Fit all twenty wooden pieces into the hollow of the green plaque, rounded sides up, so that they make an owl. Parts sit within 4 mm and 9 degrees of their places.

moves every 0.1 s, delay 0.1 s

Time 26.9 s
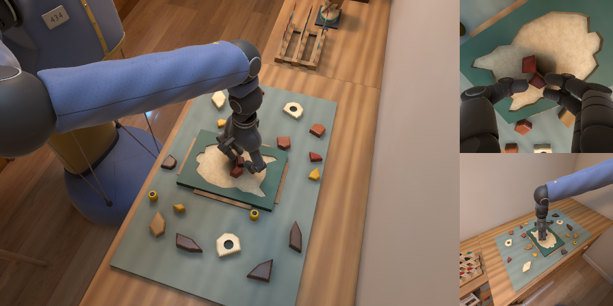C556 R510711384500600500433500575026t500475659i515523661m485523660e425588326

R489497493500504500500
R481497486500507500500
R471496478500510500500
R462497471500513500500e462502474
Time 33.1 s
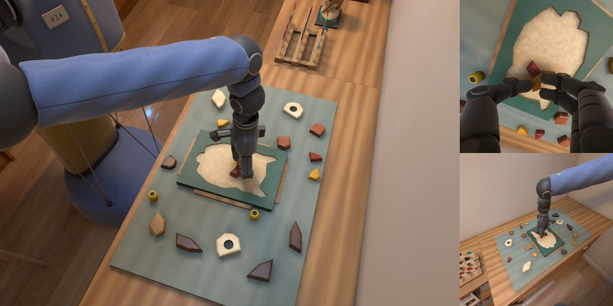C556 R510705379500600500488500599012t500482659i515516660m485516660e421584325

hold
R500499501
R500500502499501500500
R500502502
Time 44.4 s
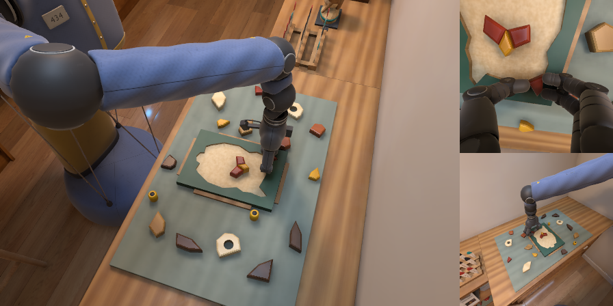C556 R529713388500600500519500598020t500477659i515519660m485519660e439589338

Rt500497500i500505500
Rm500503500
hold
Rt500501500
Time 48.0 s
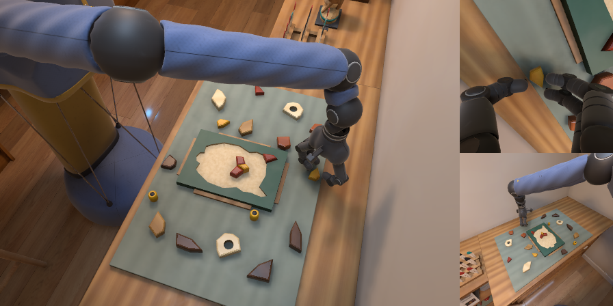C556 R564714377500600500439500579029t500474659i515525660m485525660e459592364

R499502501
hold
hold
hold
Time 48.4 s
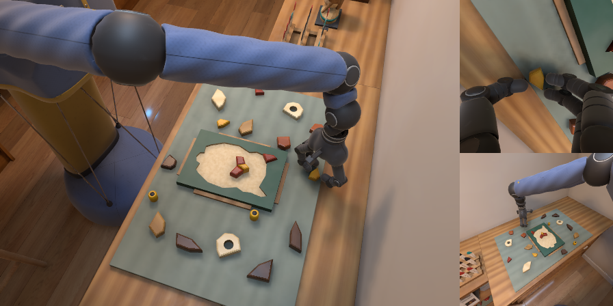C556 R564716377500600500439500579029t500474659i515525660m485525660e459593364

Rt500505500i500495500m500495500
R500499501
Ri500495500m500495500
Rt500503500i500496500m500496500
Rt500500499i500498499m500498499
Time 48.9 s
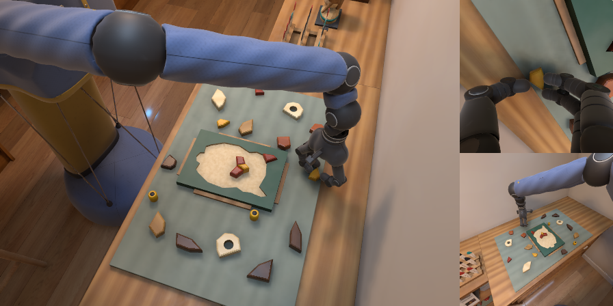C556 R564716377500600500439500579020t500478659i515521661m485521660e459594364

Rt500505496i500495497m500495497
Rt500510493i500492495m500492495
R499499501t500509494i500493496m500493496
Rt500510495i500492497m500492497
hold
R499497502t500509495m500493497
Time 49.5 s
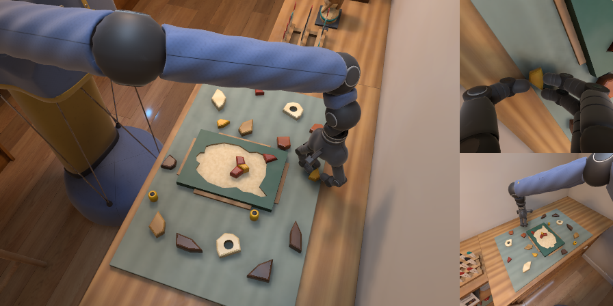C556 R564716377500600500439500579020t500478659i515520660m485519660e459594364

R499495502t500508496i500493497
R499493501m500494497
R500492501i500494497
R500492501t500507496
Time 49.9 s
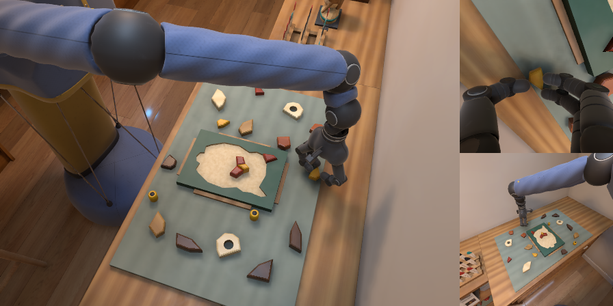C556 R564714377500600500439500579020t500478659i515520660m485519660e459593364

Rm500495498
hold
hold
R499495501
R499490501
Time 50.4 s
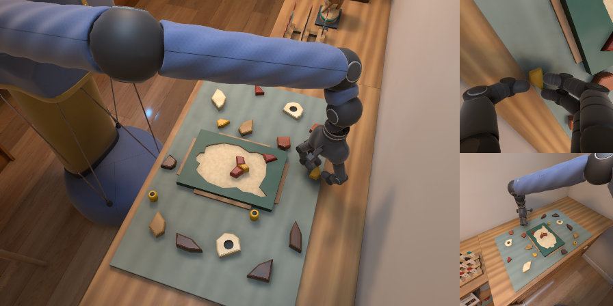C556 R564713377500600500439500579020t500478659i515520660m485519660e459592364

R496485501500501499500i500495498
R491483502500504500500
R481485501500511500500
R471488502500517500500
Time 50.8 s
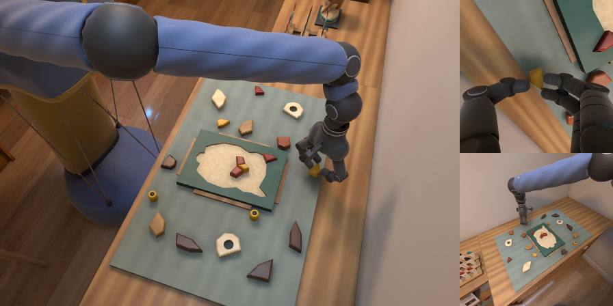C556 R563708377500600500441500581020t500478659i515520660m485519660e456589362

R458493501500524500500
R448496502500529501500e469499459
R441499501501533501500e465502456
R440499502501535501500e463504457
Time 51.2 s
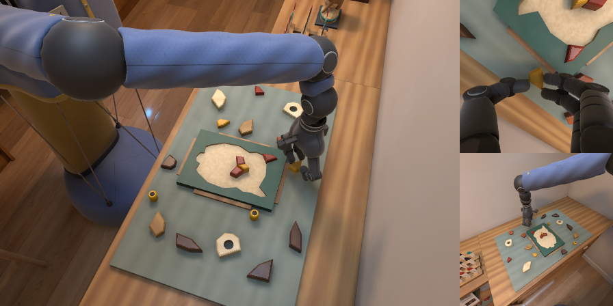C556 R546705377501600499470501595020t500478659i515520660m485519660e445586347

R438500502501536501500
R438499502500536501500
R438499502501536501500e463499469
R438500502501536502500e463492474
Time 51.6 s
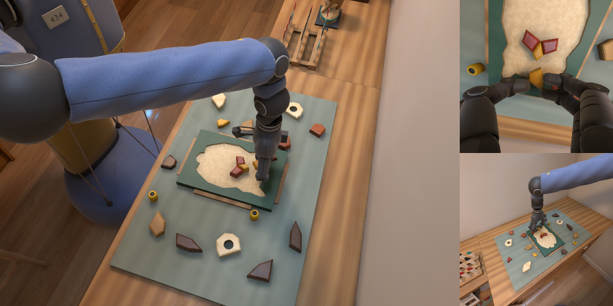C556 R521705377502600499521500598020t500478659i515520660m485519660e428587329

R438501503501536502500e463498474
R441505502501534502500e465507474
R450508501501529501500
R459509501500523501500
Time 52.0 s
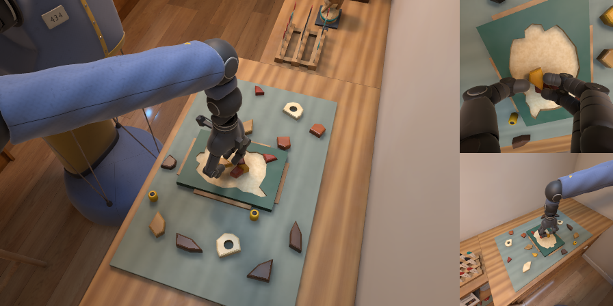C556 R496706377501600500566499575020t500478659i515520660m485519660e411586318

R472508502500516502500
R483506503500510502500
R493502502
hold
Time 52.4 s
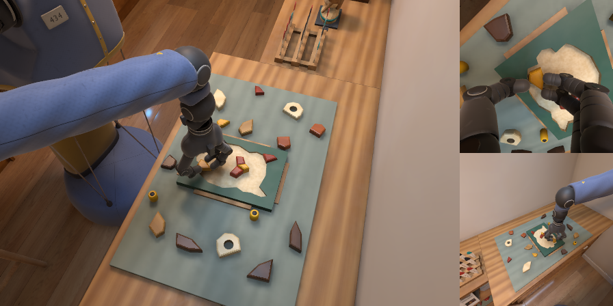C556 R483710377500600500583500556020t500478659i515520660m485519660e404590312

hold
R500499501
hold
hold
R500500501500499500500
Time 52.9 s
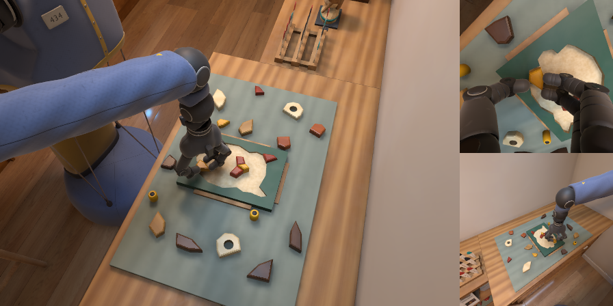C556 R483710377500600500584500555020t500478659i515520660m485519660e404590312

R500502501
R500504501500499500500
R499504501
R499504501
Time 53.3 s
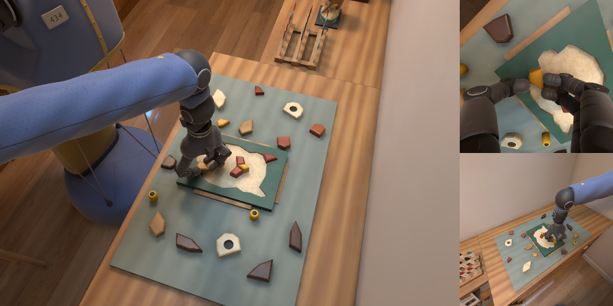C556 R483712377500600500583500556020t500478659i515520660m485519660e405591312

R498503501
hold
R499500501
hold
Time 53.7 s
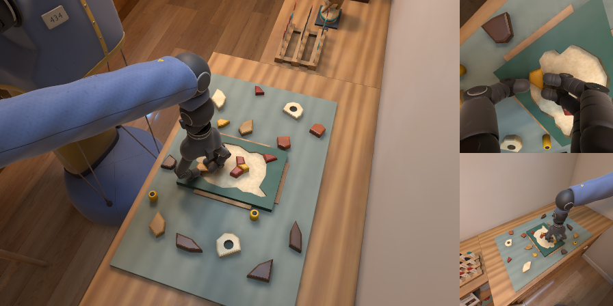C556 R483713377500600500583500556020t500478659i515520660m485519660e405592312

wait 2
Rt500504498i500497499m500497499
Rt500501500i500499500m500499500
Rt500499500i500501500m500501500
Rt500497500i500503500m500503500
hold
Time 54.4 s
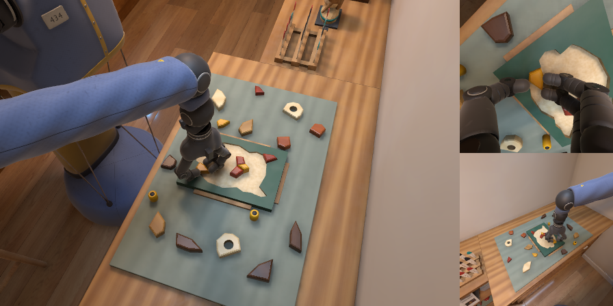C556 R483713377500600500583500556020t500477659i515520660m485520660e405592312

Ri500503500m500503500
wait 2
R500497502t500501500
R500495502
R498491501500501499500
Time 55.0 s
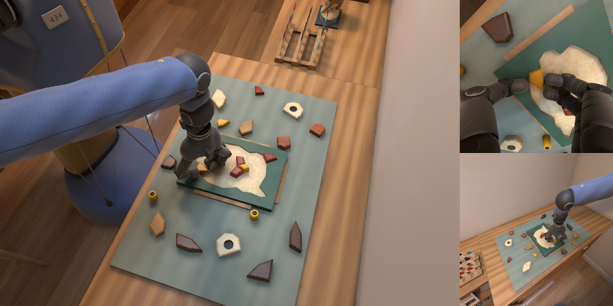C556 R483713377500600500583500556026t500475659i515523660m485523660e405592312

R496488499500503499500
R490488496500507500500e487494495
R482490491500513500500e481485496
R473492485500521500500e470482492
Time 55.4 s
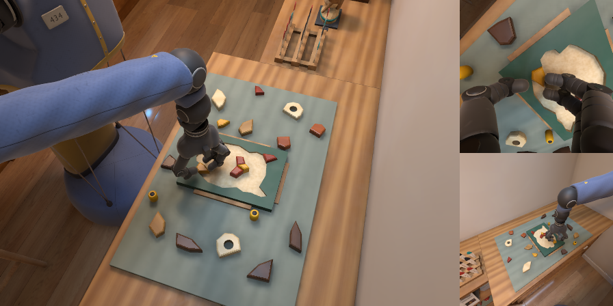C556 R481710376500600500585499552025t500476659i515524660m485523660e401590311

R462495480500528500500e460494485
R456498477500533501500e453507479
R453500475500535501500e449513478
R456501476500534501500e450513481
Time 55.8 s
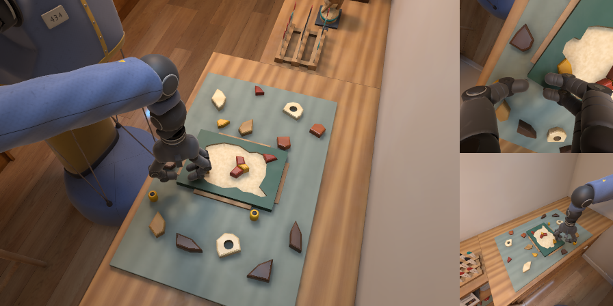C556 R466708368501600500599499517025t500476659i515524660m485523660e386586305

R463501481500529501500
R473501487499521501500
R482501491499514501500
R490500495500508500500
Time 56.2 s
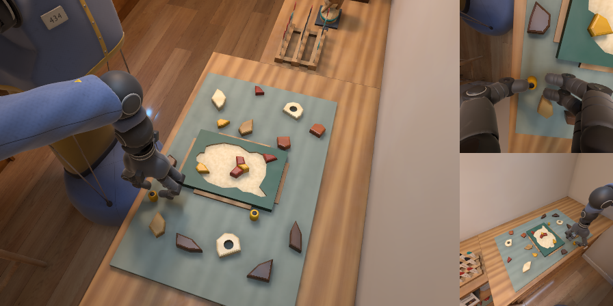C556 R451709359501600500597500475025t500476659i515524660m485523660e368591299

R496500499500503500500
R499499501
hold
hold
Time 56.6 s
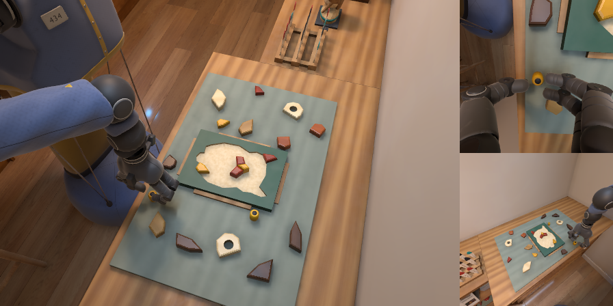C556 R448710358501600500595500468025t500476659i515524660m485523660e364592298

hold
R500499502
R500501502
R500503502
R500505501
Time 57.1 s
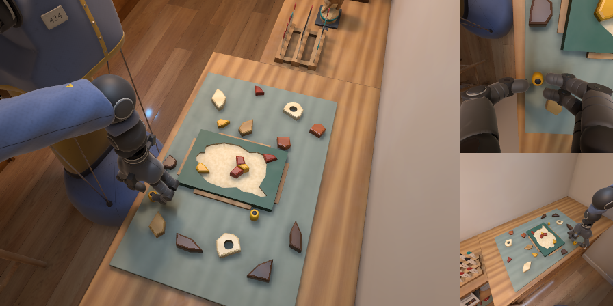C556 R448710358500600500595500469025t500476659i515524660m485523660e365592298

R500505501
R500504501
R499503502
hold
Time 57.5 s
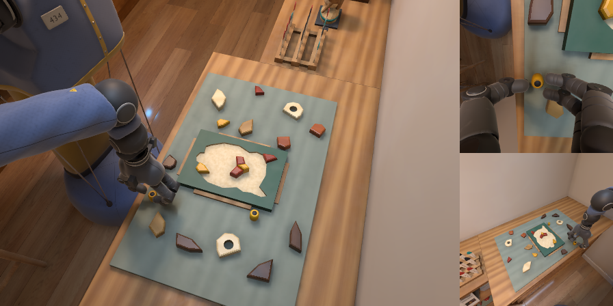C556 R448712358500600500595500469025t500476659i515524660m485523660e365593297

hold
R500499501
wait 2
Rt500504500i500495500m500496500
Rt500505500m500495500
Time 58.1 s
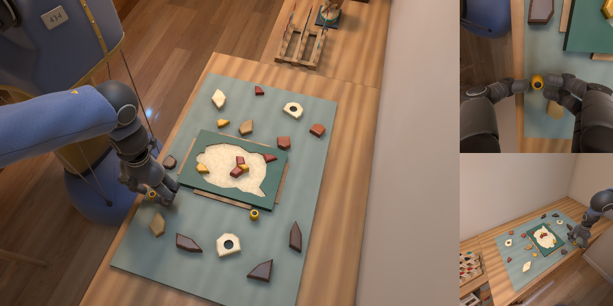C556 R448713358500600500595500469025t500476659i515523660m485523660e366594297

Ri500494500m500495500
Rt500504500i500494500m500495500
Ri500494500m500495500
Rt500503500m500495500
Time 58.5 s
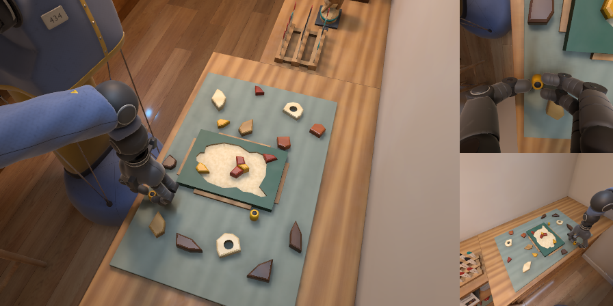C556 R448713358500600500595500469013t500481659i515517661m485517660e366594297

Rt500501499i500498499m500498499
Rt500506495i500494496m500495496
Rt500510492i500491494m500491494
R500497501t500510493i500492495m500492495
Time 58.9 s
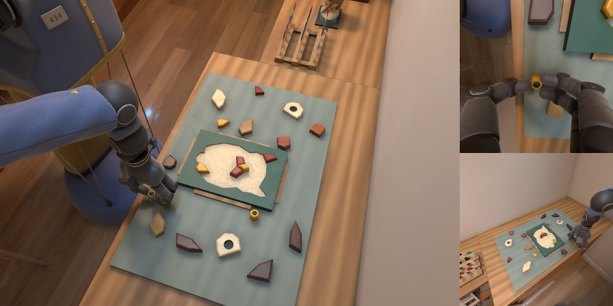C556 R448713358500600500595500469012t500481659i515515661m485516660e366594297

R500494501t500511494i500491495m500491496
R500492501i500491496e499495502
R499491502t500510495
Ri500492496m500492496
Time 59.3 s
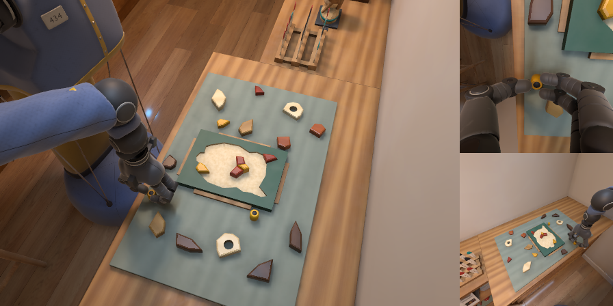C556 R448711358500600500595500469012t500481659i515515660m485516660e365593298

hold
R500498501t500509495m500493497
Ri500493496
hold
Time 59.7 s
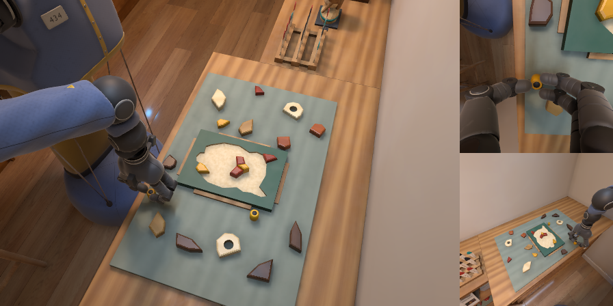C556 R448710358500600500595500469012t500481659i515515661m485516660e365592298

hold
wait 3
R500494502t500508496m500494497
R500490502
R503486503500499500500
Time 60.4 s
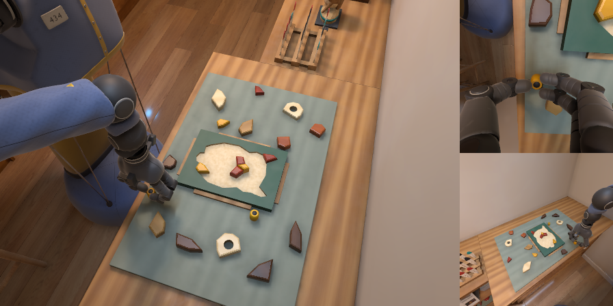C556 R448709358500600500595500469012t500481659i515515661m485516660e365591298

R507484504500497500500
R515485507500493500500
R524488511499490501500
R536493515499485500500e538489513
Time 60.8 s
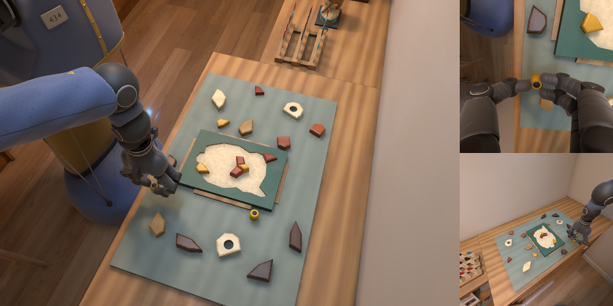C556 R453703360500600500597500475012t500481659i515515661m485516660e367588299

R545497519500481500500e545490516
R550499521500478500500e549494518
R552499522500478500500e551496520
R552498523500478499500e549496522
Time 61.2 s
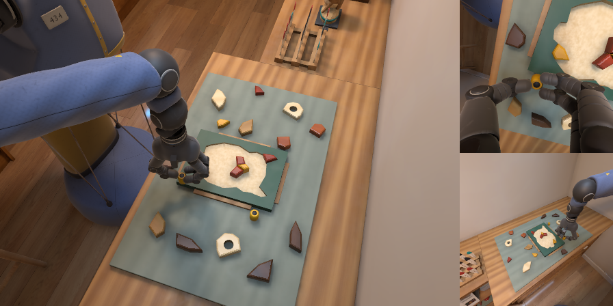C556 R472703367499600500600501503012t500481659i515515661m485516660e386584306

R553498523500477499500e547496524
R553499522500477499500e546497526
R553499522500477499500e545498528
R552500521500478499500e543499529
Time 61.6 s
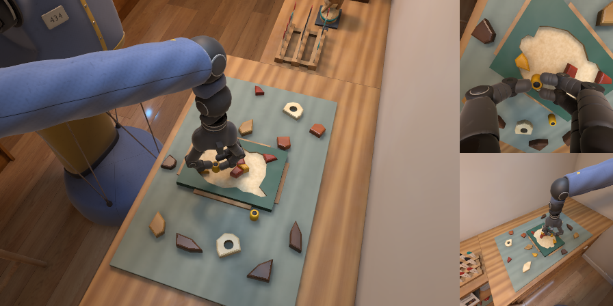C556 R494703376499600500594501535012t500481659i515515661m485516660e408581317

R550501521500479499500e541501529
R543500518500482499500e534501526
R534501515500485499500e526502521
R522507510500490499500
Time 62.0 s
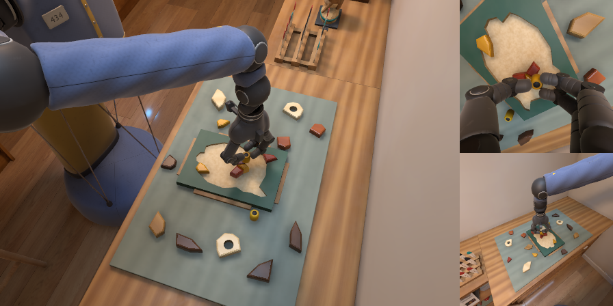C556 R514703384499600500580501560012t500481659i515515661m485516660e425580330

R513511507500494499500
R505509504500497499500
hold
hold
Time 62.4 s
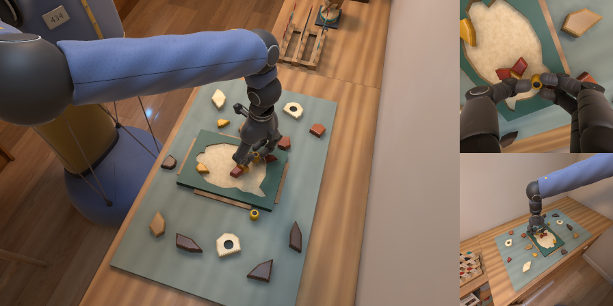C556 R519707386499600500574500567012t500481659i515515661m485516660e431582335

R499498501
R500499501
R500500501
R500502502
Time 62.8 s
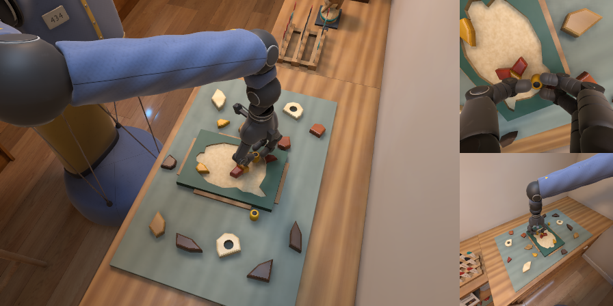C556 R519707386500600500574500567012t500481659i515515661m485516660e431582334

R500503502
R500504501
R499504501
R499503501
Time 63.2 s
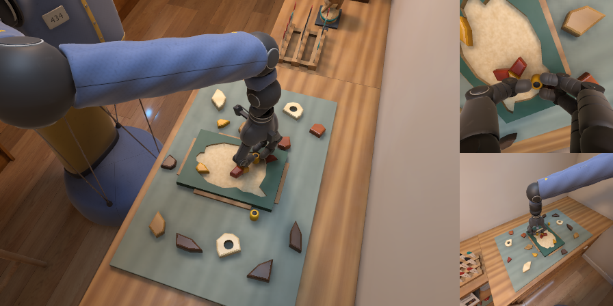C556 R520709386500600500574500567012t500481659i515515661m485516660e432583334

R499502502
hold
hold
R500499501
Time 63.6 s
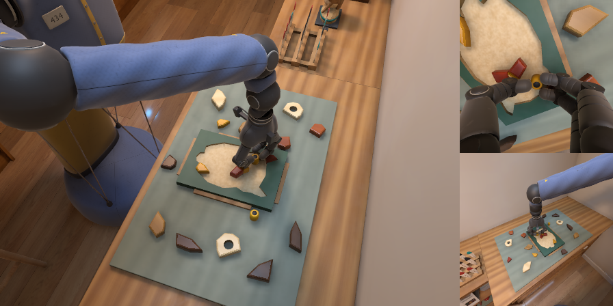C556 R519710386500600500574500567012t500481659i515515661m485516660e432584334

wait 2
Rt500506496i500495497m500495497
Rt500502499i500498499m500498499
Rt500499500i500501500m500501500
Rt500498500i500502500m500502500
Rt500496500i500504500m500504500
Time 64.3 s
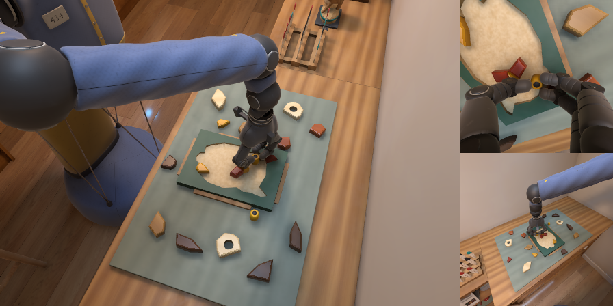C556 R519710386500600500574500567012t500481659i515515661m485516660e432584334

Rt500495500i500506500m500505500
Rt500491500i500511500m500510500
Rt500494500
hold
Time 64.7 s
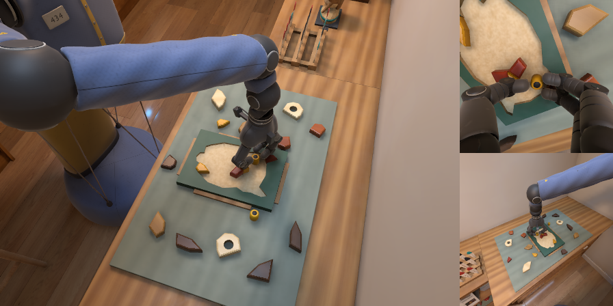C556 R519710386500600500574500567023t500475659i515521661m485521660e432584334

hold
hold
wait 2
R500496501
R499493501
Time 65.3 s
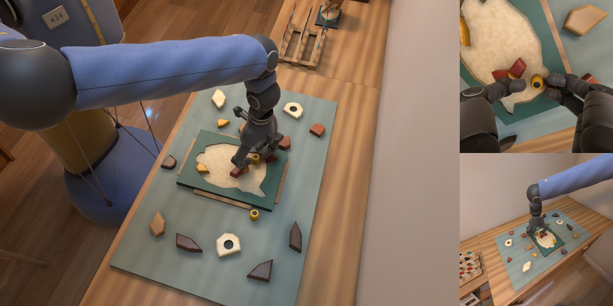C556 R519710386500600500574500567034t500471659i515527661m485527660e432584334

R498492499500499499500
R497493495500497499500
R495494486500492500500e492494495
R492495477499487500500
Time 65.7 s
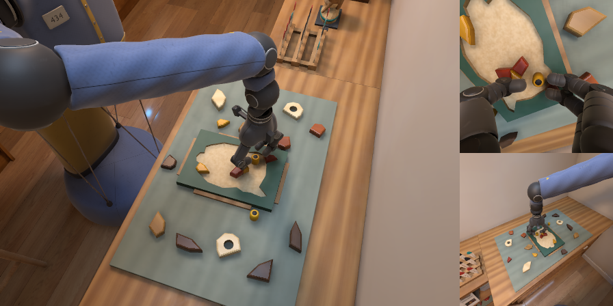C556 R519708385501600500573499568034t500471659i515527661m485527660e430583333

R488496466500481500500
R485497457500476500500
R483498450500473500500e474493483
R483499448500472500500
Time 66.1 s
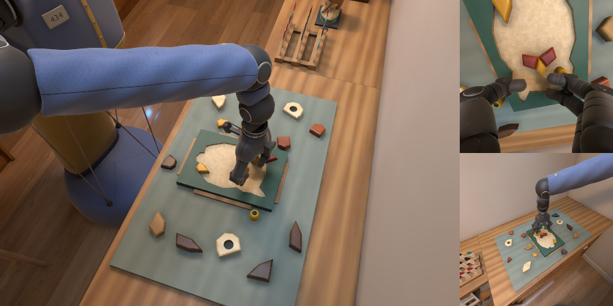C556 R515707371500600500553500585034t500471659i515527661m485527660e422580328

R483498447499471500500e472506478
R482499446499470500500e472510477
R482500447499471500500e473512478
R483501450499472500500e475516479
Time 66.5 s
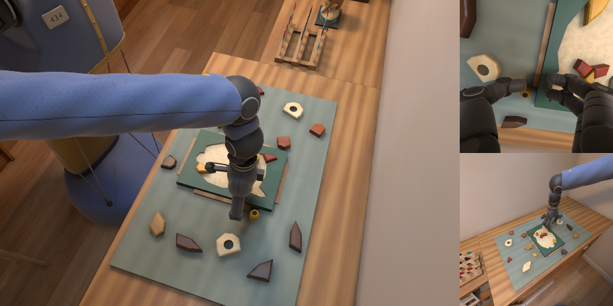C556 R507707348501600500514500599034t500471659i515527661m485527660e409580319

R485504457499476500500e480513484
R488506465500481500500
R492505477499487500500
R495503486499491500500e497509495
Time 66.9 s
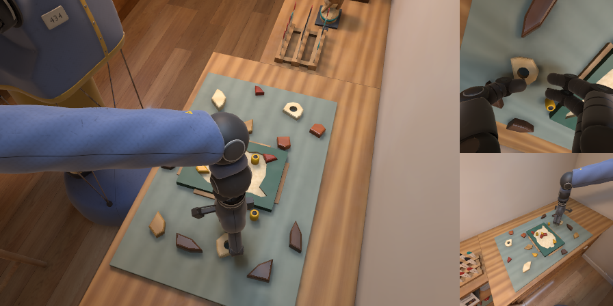C556 R501709329501600501479499598034t500471659i515527661m485527660e400583312

R498500494e499509496
hold
hold
R499498502
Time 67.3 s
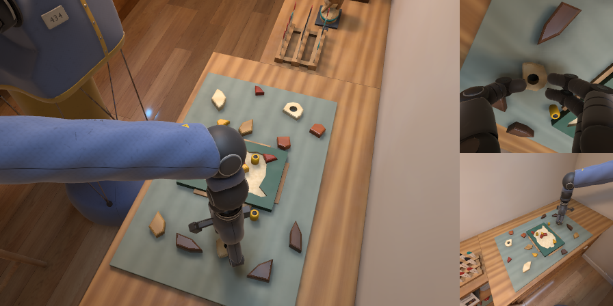C556 R500710325500600500471500596034t500471659i515527661m485527660e398585310

Rt500498500i500502500m500502500
R500500500500499500500t500493500i500507499m500507500
R501502499
R501505499
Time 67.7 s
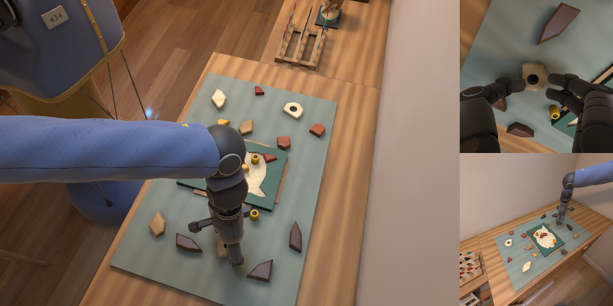C556 R500710325501600500471500596037t500469659i515529661m485529660e398585310

R500507500i500502500
R500508501
R500508501
R500506502
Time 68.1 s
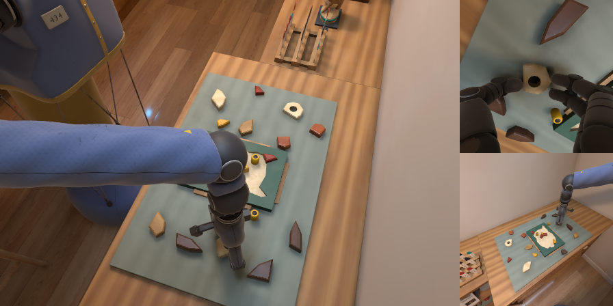C556 R500713324500600500471500596047t500464659i515534660m485534660e399587310

hold
R499499501
hold
R500499501
